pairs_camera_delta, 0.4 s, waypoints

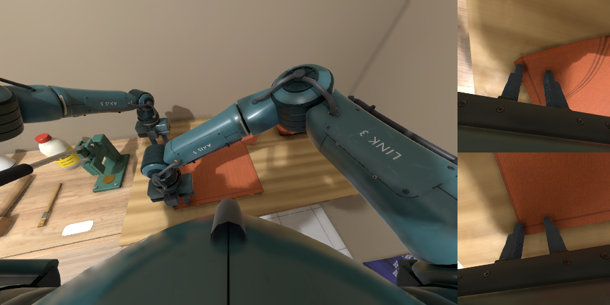R -154 158 487, -1 66 75, 98 -15 14, 32. L -286 -31 652, 0 66 75, 98 -16 14, 33. Base. Head 0 49. Camera 1276, 0 -66 -75

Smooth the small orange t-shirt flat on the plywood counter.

R: position x=+0 y=+4 z=+4 rotation rx=+0.1 ry=+0.1 rz=+0.0 | L: position x=+0 y=+4 z=+5 rotation rx=+0.1 ry=-0.2 rz=+0.1 grip=-4 | base forward=+0 left=+0 turn_left=+0.0
